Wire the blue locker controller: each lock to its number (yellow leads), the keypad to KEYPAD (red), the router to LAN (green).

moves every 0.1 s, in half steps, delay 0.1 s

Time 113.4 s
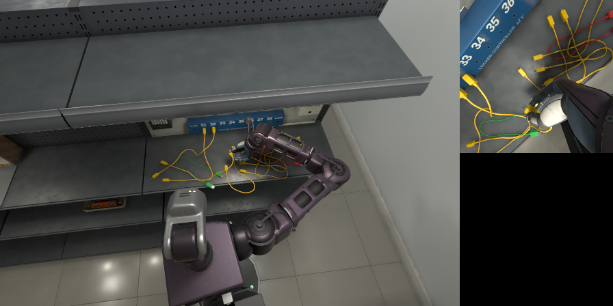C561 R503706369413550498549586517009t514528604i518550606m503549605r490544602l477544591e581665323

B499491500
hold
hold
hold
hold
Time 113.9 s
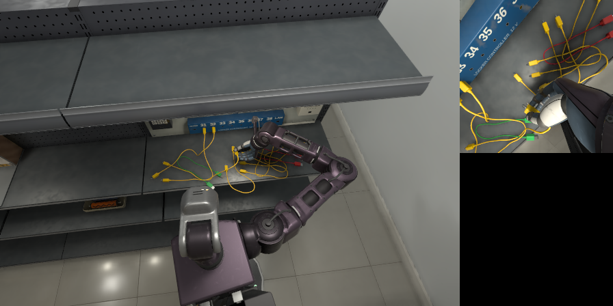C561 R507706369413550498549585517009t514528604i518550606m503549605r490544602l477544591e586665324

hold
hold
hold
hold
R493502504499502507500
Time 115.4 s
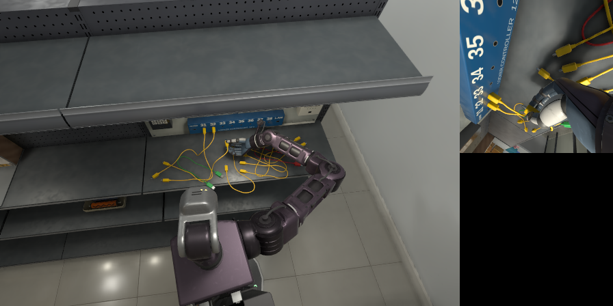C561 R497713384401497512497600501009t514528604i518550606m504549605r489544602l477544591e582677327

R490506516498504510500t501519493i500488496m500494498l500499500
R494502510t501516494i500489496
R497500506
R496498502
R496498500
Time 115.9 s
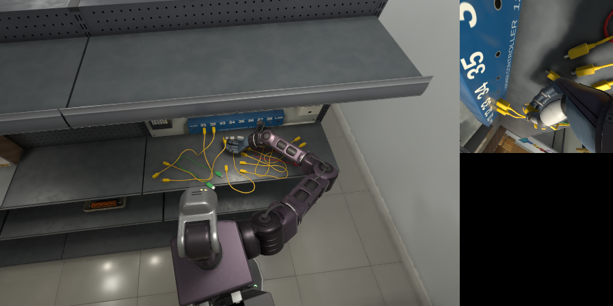C561 R495715389402488516488599499009t514528605i517550606m503548606r489543602l477543591e579681329

hold
hold
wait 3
R497500515507502501500
R496500531513502502500
R493502539513502502500
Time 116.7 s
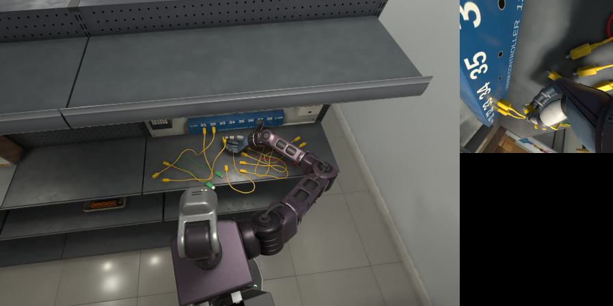C561 R494715391402488516488599500009t514528605i517550606m503548606r489543602l477543591e578681329

R493502535510502502500
R493500531
R495498525504502500500
R497498520
R498498513
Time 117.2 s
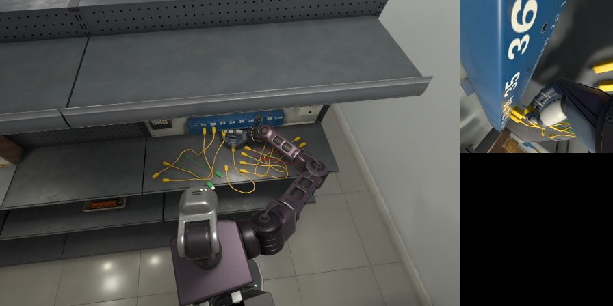C561 R493715400402485516486599508009t514528605i517550606m503548606r489543602l477543591e573685333

R497498508
R498498505
R497498504
R496498502
R496498502
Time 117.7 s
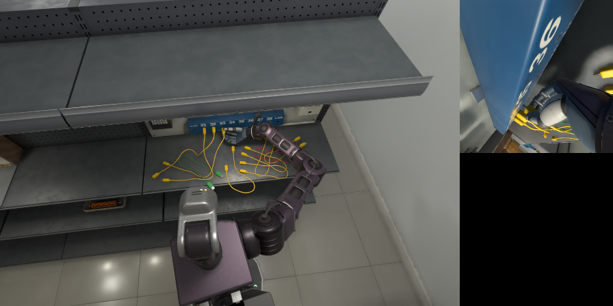C561 R493715402402485516487599508009t514528605i517550606m503548606r489543602l477543591e571685334

R497500504
hold
R497498504t501519493i500488496
R497498504t502521492m500493497
Rt502523491i500486495
hold
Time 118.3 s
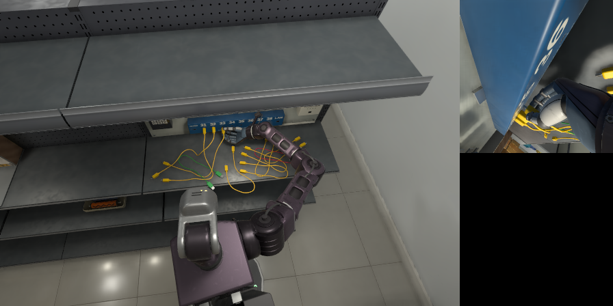C561 R493715403402485516487599509009t513528605i518550606m503548606r489543602l477543591e570685335

hold
R497498506t503532485i498481492m501490496r501497499
R497496511t505537480i497478490m501488495r501496498
R496494513t505537479i499478489m501488494
R494496514t506537479i501477489l500499500
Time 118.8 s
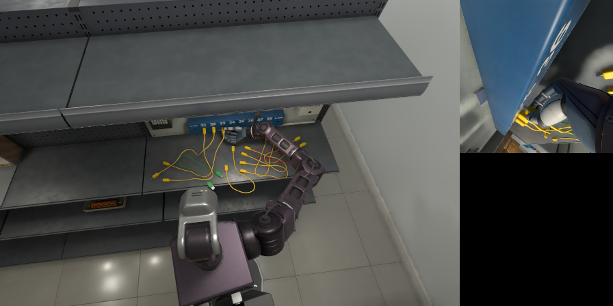C561 R493715403402485516487599509008t512528605i515549606m502548606r490543602l477543591e570685335

Rt505537479i499476489m502487494
hold
hold
R493496513
R494496514
R493496517
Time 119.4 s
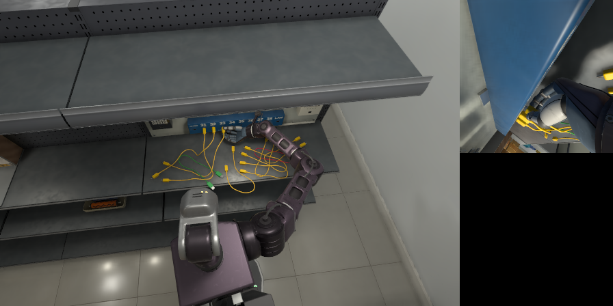C561 R493715404402486516487599508007t513529604i518550606m502548606r490543602l477542591e569685336

hold
R493496517
hold
hold
R491496518
R490494521
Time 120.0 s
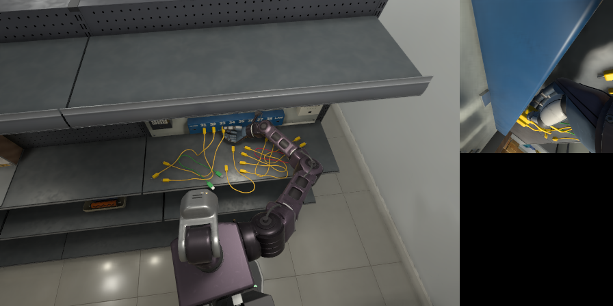C561 R493715404402486516487599508007t512529604i518550606m502548606r490544602l477542591e569686336

R490494521
hold
hold
R494496510
R496498505r500496498l500499500e504492500
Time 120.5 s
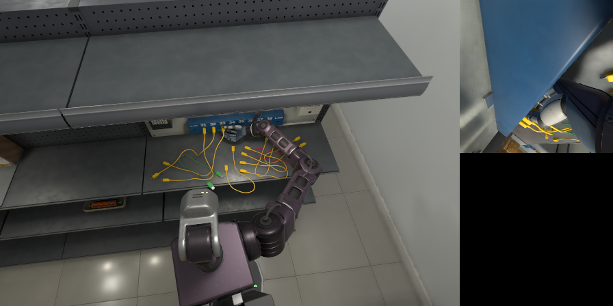C561 R493715405402486516487599508007t512529604i517550606m502548606r490544602l477542591e568686337

R496498502t504528487i499483492m501492495r500501499l499503501
R497498499t501508496i500497497m501502498r500508500l499510501
R496498497t500493500i501507499m500509499r500510501l500515500
Rt500491500i502508499m500509499r500512501l500512500
Rt500490501i501508500m501508500r500509500
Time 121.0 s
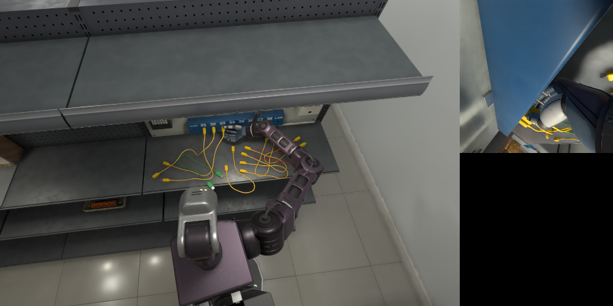C561 R493714405402485516487599509014t513527604i517553605m503554605r489552602l476553592e569684336

R498500496t500494500m501503500r500505500l501505500
Rt500498500i501505500
R501500497t500501500
R508500494
R519502488
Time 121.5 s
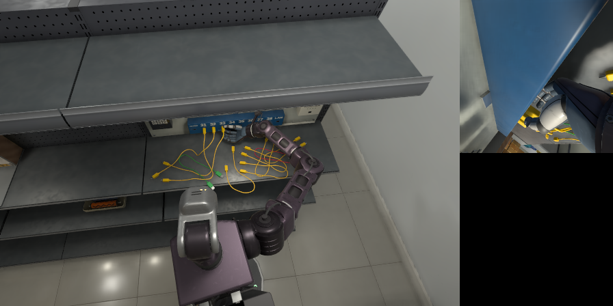C561 R493715405402485516487599509027t513520604i518560605m503559605r489559602l477560592e570684336

R532502479i500499500
R542504472i499497500
R546502467501500497500
R551500464503500496500
R568496462509502491500
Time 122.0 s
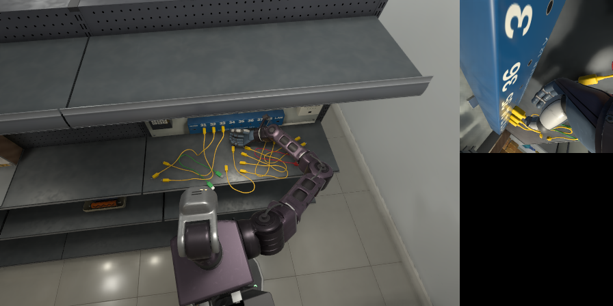C561 R503716399402486517488599509025t513521604i518559605m503558605r489559602l477560592e576683330

R590496460512504485500
R604492462515506481500
R609490463516508478500
R609490466518508477500
R608490469518510475500
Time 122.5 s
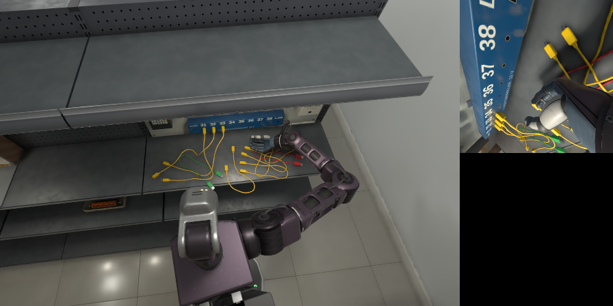C561 R530715390402500522505597522025t513521604i518558605m503558605r489559602l477560592e592671313

R610490472517512473500
R608490473517514471500
R610490477513516468500
R608488478511516465500
R608488482507518462500e510456450
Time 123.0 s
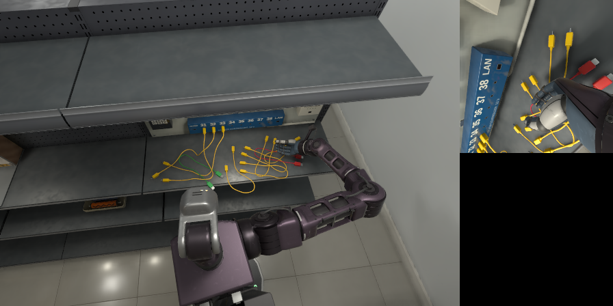C561 R559713384409521535533589532025t513521604i518558605m503558605r489559602l477560592e598656299

R606488483507518461500e506460459
R604488487503520458500
R602488488497520454500
R599488491492518450500
R594488494487518448500
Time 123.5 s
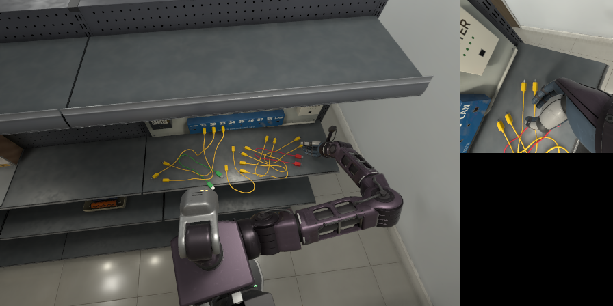C561 R584711381427549547565572526025t513521604i518558605m503558605r489559602l477560592e599647292

R589488499483516446500
R581488500480514445500
R576490503478510444500
R570492504477508442500
R565494504475506443500
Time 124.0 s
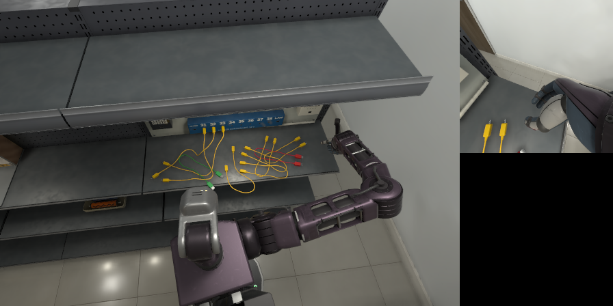C561 R609709381468585541595531508025t513521604i518558605m503558605r489559602l477560592e596640297

R557494506476504445500e494524541
R547496507477504451500e494528537
R535498507481502458500e496530531
R522498504489500474500e499524516
R513498500
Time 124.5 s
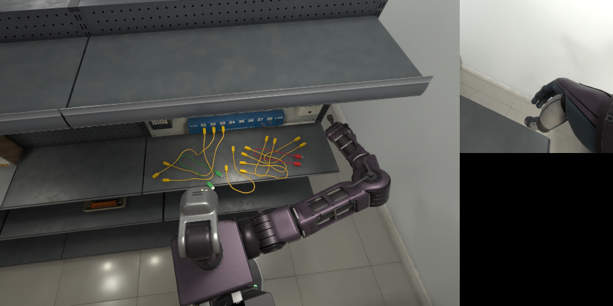C561 R622709382504597526600494504025t513521604i518558605m503558605r489559602l477560592e594645305

R506498499499500498500
hold
R497500499
hold
hold
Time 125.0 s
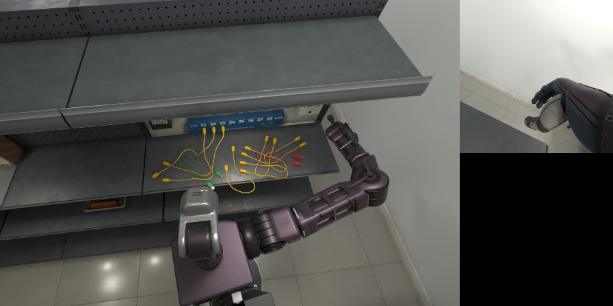C561 R623709382505597525600494504025t513521604i518558605m503558605r489559602l477560592e594646305

B500502500
B501508500
B503516500
B504525500
B505534500
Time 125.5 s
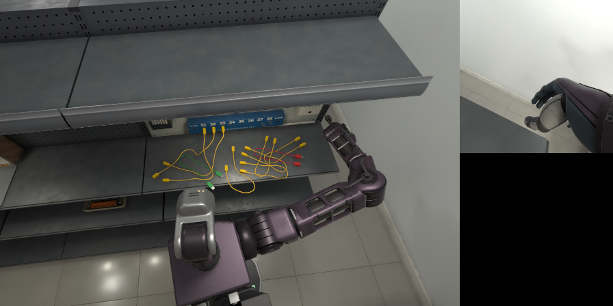C561 R617709382505597525600494504025t513521604i518558605m503558605r489559602l477560592e588646305

B506542500
B508549501
B509555501
B509560500
B510565500
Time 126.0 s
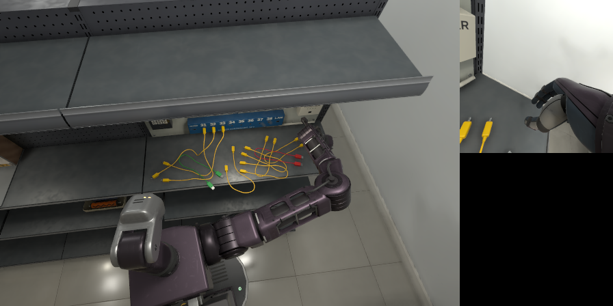C561 R593709379505597525600494504025t513521604i518558605m503558605r489559602l477560592e568646302

B510568500
B511570501
B511571501
B511570500
B510569500
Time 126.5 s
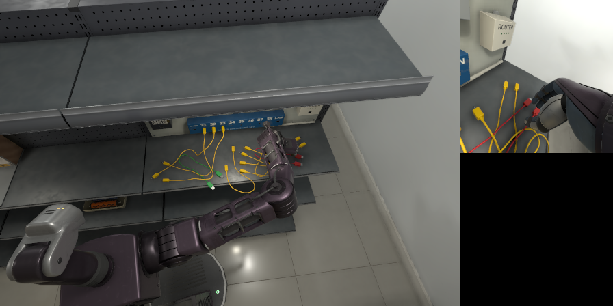C561 R556709374505597525600494504025t513521604i518558605m503558605r489559602l477560592e532646298

B510567500
B510565501
B509560501
B508554501
B508548500
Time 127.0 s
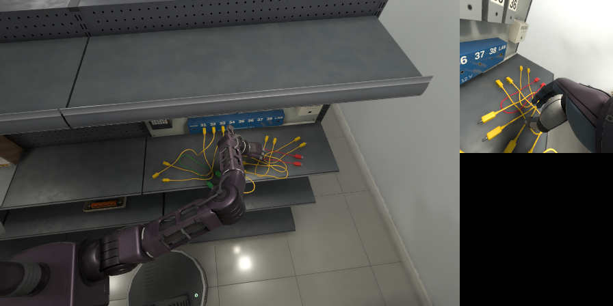C561 R518709370505597525600494504025t513521604i518558605m503558605r489559602l477560592e491646293

B507541500
B505533500
B503525500
B502517500
hold
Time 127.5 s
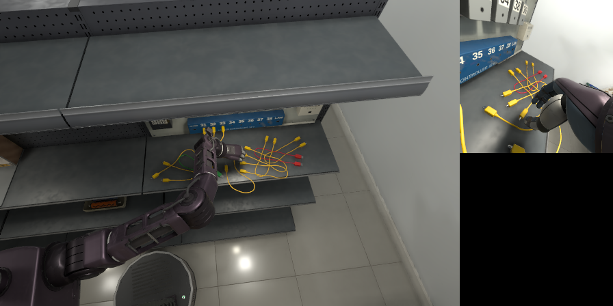C561 R502709368505597525600494504025t513521604i518558605m503558605r489559602l477560592e475647290

hold
hold
hold
hold
hold
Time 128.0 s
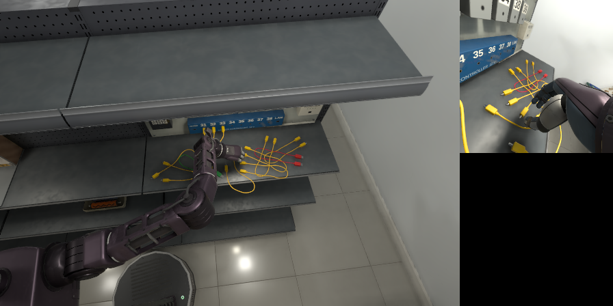C561 R503709368505597525600494504025t513521604i518558605m503558605r489559602l477560592e475646290

hold
hold
hold
R499504503506502503500
R498510510513504507500
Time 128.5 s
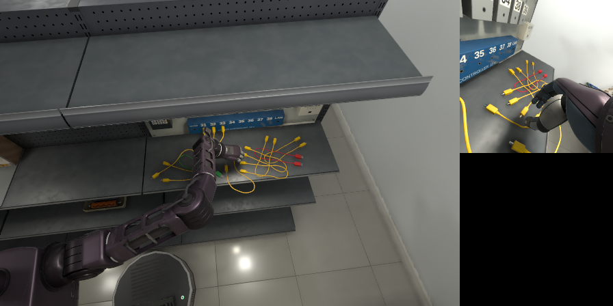C561 R502709368505597526600494504025t513521604i518558605m503558605r489559602l477560592e474646290

R498520522519508510500
R497528533520508512500
R501530540513506507500
R502532539502504499500
R501536533493502495500
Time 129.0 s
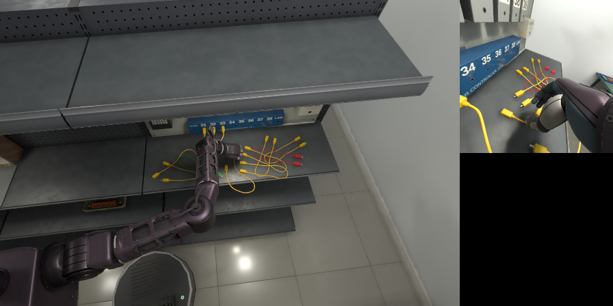C561 R503716376500593537600501498025t513521604i517558605m503558605r489559602l477560592e475672292

R489526540486496489500
R486520534485496488500
R491514525487496489500
R496510513492498493500
R498506505
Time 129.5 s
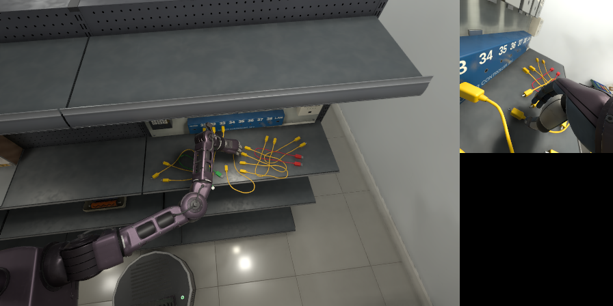C561 R502721383506596526600494501025t513521604i517558605m503558605r489559602l477560592e466684303

R500504500
hold
R497500499
hold
hold
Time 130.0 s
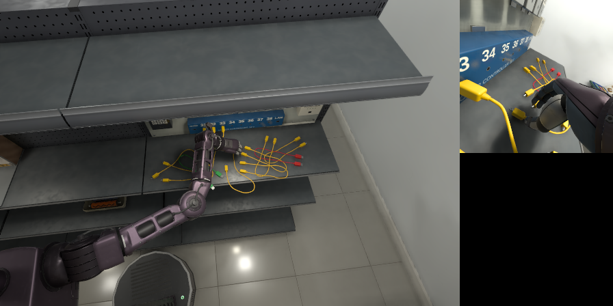C561 R502722384506596526600493501025t513521604i517558605m503558605r489559602l477560592e465684304

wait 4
R498510505500498500500
R499520512
R500526513499498498500
R500526513499498498500
R499526512
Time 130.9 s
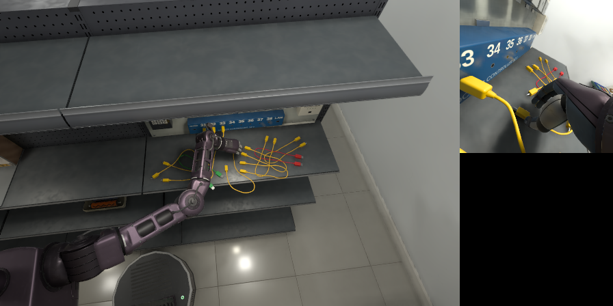C561 R502726386506596526600493502025t513521604i517558605m503558605r489559602l477560592e462687307

R498524510500498500500
R501518506
R499514503
R498508501
R497504499
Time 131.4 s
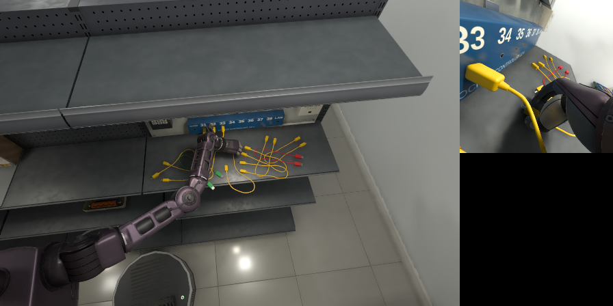C561 R503731389506596526600493503025t513521604i517558605m503558605r489559602l477560592e460688309

hold
hold
Rt500505500i500497500m500496500r500495500l500496500
hold
Rt500505500m500496500r500495500l500495500
Rt500504500i500497500m500495500r500495500l500495500
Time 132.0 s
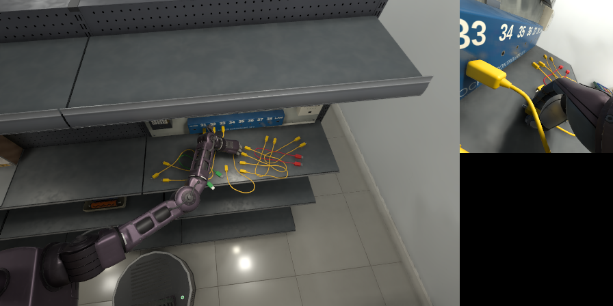C561 R503732389506596526600493503020t513524604i517556605m503556605r489556602l477557592e459688310

Rt500504500i500497500r500495500l500494500
Rt500504500i500497500m500495500r500495500l500495500
Rt500505500i500497500m500495500r500495500l500494500
Rt500499500i500497501m500501500r500495500l500494500
Rt500502499i500501500m500499499r500497500l500497500
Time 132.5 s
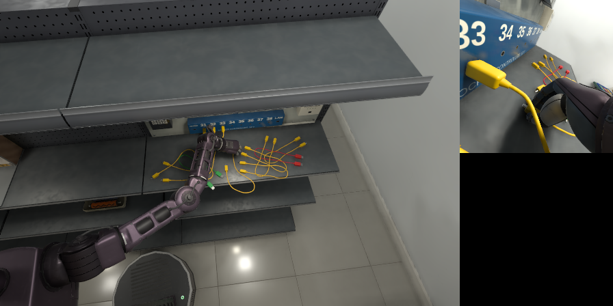C561 R503732389506596526600493503011t513528605i517552605m503551606r489548602l477548592e459688310

Rt500509497i500498499m500497499r500499500l500501500
Rt501517494i500494497m500494498r500502500
Rt502519493i500491497m500493498r500501500
Rm501493497
hold
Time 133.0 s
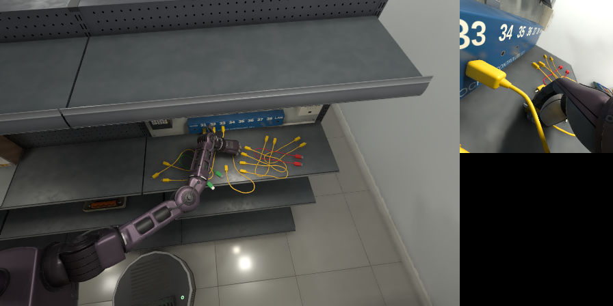C561 R502732389506596526600493503009t513530604i518553605m503551606r489547602l477548592e459688310

Rt501516494i499491497
hold
hold
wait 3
R499496498t501518493i500490497m500492497
R499490498i500489496
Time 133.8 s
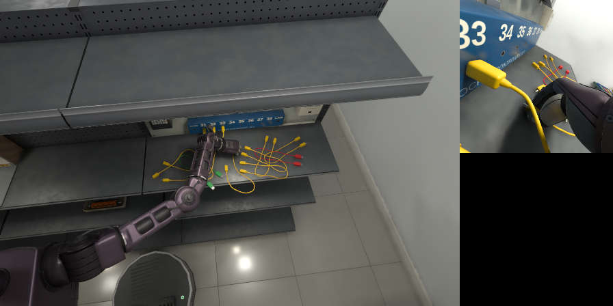C561 R502732389506597526600493503009t513530604i517553605m504551606r489547602l477548592e459688310

R497480499r500499500
R496470497503498501500
R496460488505492502500
R497456477507482505500
R495462464511468512500e566452423
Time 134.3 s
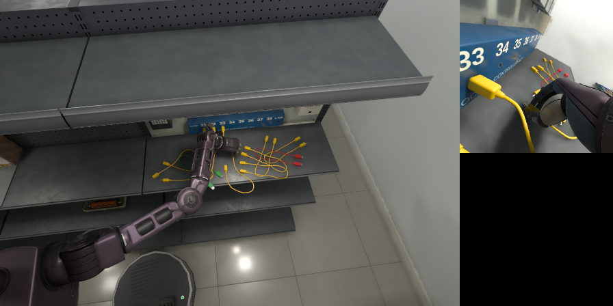C561 R502726388504596528600494507009t513530604i518552605m504551606r489547602l477548592e462687307

R491468457513454516500e576398408
R482472453513444520500e566328423
R471476452508442525500e526306455
R464474449502448530500e503354476
R467472445495458534500
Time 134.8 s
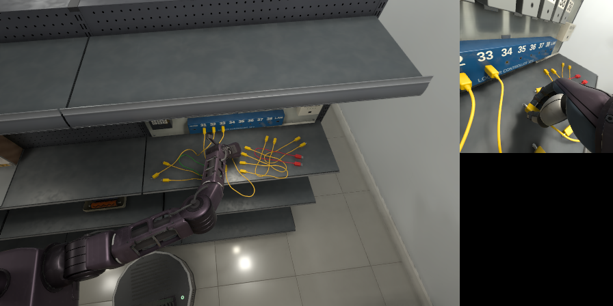C561 R496719376472591530586510550009t513530604i518552605m504551606r489547602l477548592e476651289

R463472450484476538500
R453472457474498541500
R449476470468518542500
R450476481467532537500
R453478493468540534500
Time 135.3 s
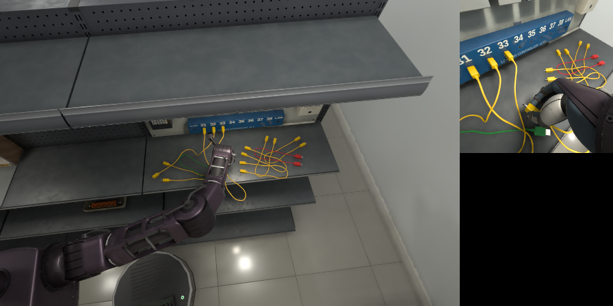C561 R486713366445582515577543547009t513530604i518552605m504551606r489547602l477548592e476645285

R457478500471542531500
R463482503476540528500e495510525
R469484505482534523500e493500522
R476486506488524515500
R483490507493512508500
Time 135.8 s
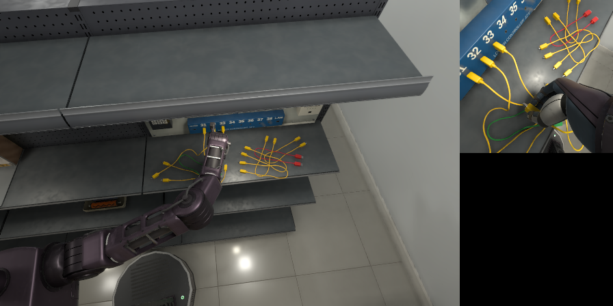C561 R476708367432571519573568510009t513530604i518552605m504551606r489547602l477548592e475646290

R490494503
R496498500500502500500
hold
hold
hold
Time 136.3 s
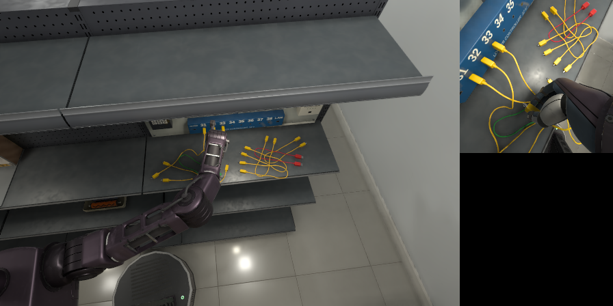C561 R475707368431569521572570506009t513530604i518552605m504551606r489547602l477548592e474646291

B499496500
B498487500
B497477500
B496468500
B495461500
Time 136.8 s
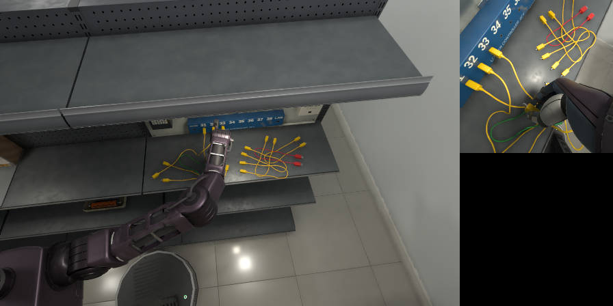C561 R481707369431570521572569506009t513530604i518552605m504551606r489547602l477548592e479646292

Rt500518493m500492496 B494454500
B494450500
B493447500
B493447500
B493449500
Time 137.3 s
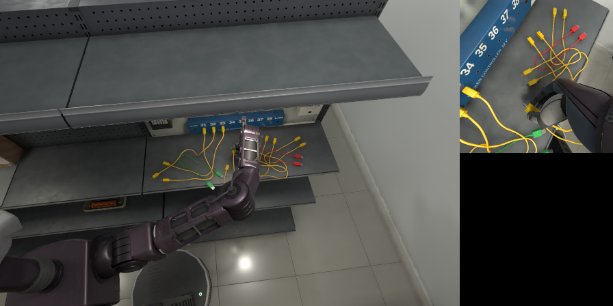C561 R507707373431570521572569506009t513530604i518552605m503551605r489547602l477548592e503646296

B494452500
R492496497 B495456500
B496463500
B496471500
B497481501
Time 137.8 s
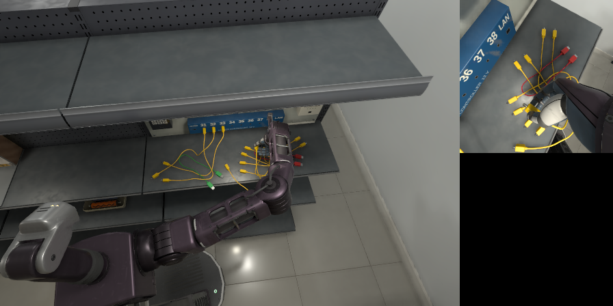C561 R530707377431569521572570506009t513530604i518552605m503551605r489547602l477548592e527646300

B499490501
hold
hold
hold
hold
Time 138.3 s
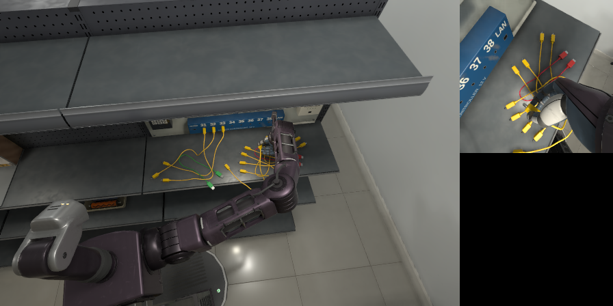C561 R533707377431570520572569506009t513530604i518552605m503551605r489547602l477548592e532646301

hold
hold
hold
hold
hold
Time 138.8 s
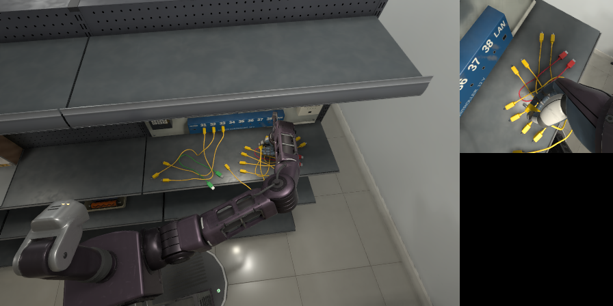C561 R533707377431569520572569506009t513530604i518552605m503551605r489547602l477548592e532646301

R496500497
R495500498 B500499500
R492500497 B500497500
R490498498 B499496500
R489498497 B499495500
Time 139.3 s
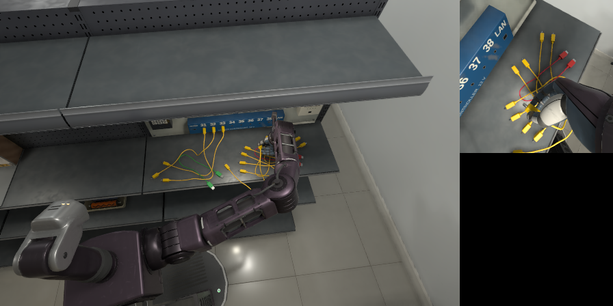C561 R533707377431570520572569506009t513530604i518552605m503551605r489547602l477548592e533646301

R487498496 B499495500
R482498496 B499494500
R481500499 B499493500
R480500497 B498491500
R480500497 B498490500
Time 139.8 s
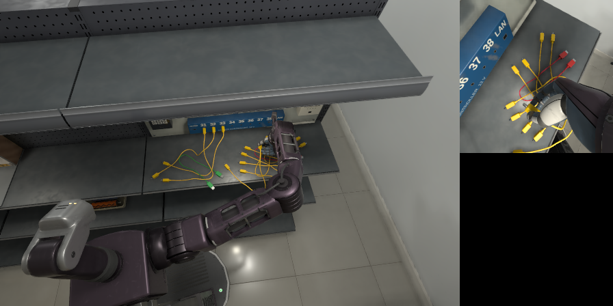C561 R533707377431570520572569506009t513530604i518552605m503551605r489547602l477548592e537644300

R478498496 B498490500
R478498496 B498490500
R471498497 B498489500
R470498495 B498487500
R470498495 B498487500
